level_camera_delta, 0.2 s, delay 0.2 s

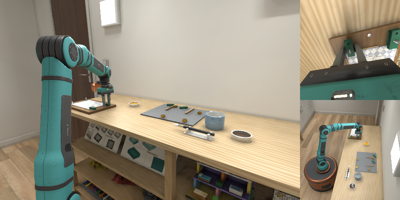R -324 307 1207, 0 100 0, -62 0 -79, 32. Base. Camera 1180, 0 23 97, 100 2 0

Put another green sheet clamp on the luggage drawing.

R500473500500500500500 B500500500
